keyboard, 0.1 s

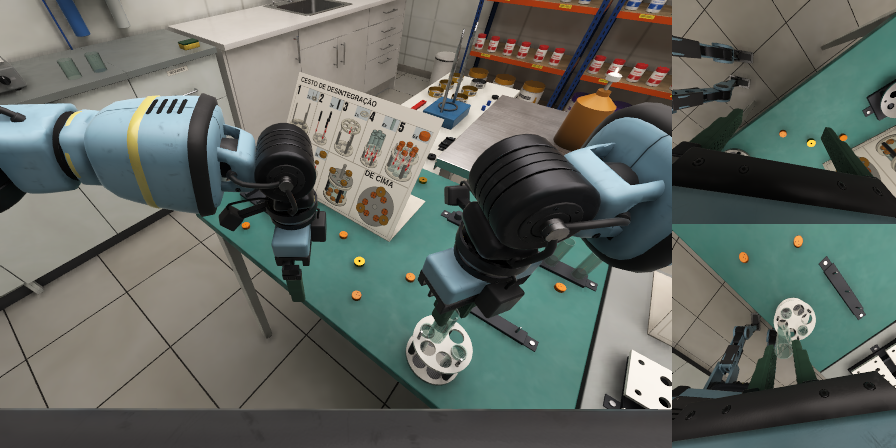R 154 362 179, 0 100 0, 94 0 34, 23. L -59 411 290, 1 100 0, 1 0 100, 110. Base. Head 0 47. Camera 561, 0 73 68, 100 0 0

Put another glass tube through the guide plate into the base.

R> f2 x23
